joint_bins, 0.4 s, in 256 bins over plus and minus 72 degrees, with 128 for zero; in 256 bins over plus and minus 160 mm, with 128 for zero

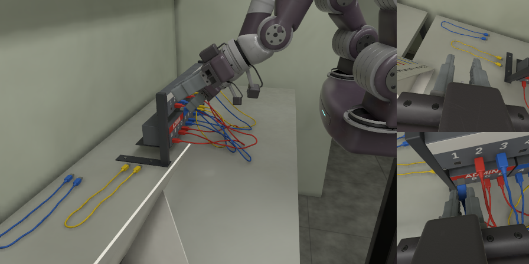R joints -24 33 18 109 39 -27 -19, 545 -47 208, 70 -1 -71, 0 -100 1, 14. L joints 13 0 17 136 -8 -31 4, 475 272 360, 83 13 -54, 14 -99 -1, 28. Torso joints 783. Base. Camera 265 902 563, 24 -88 -41, -97 -26 -1

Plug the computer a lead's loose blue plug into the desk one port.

129 130 127 126 128 129 127 0 128 128 128 128 128 128 128 77 128 128 128 128
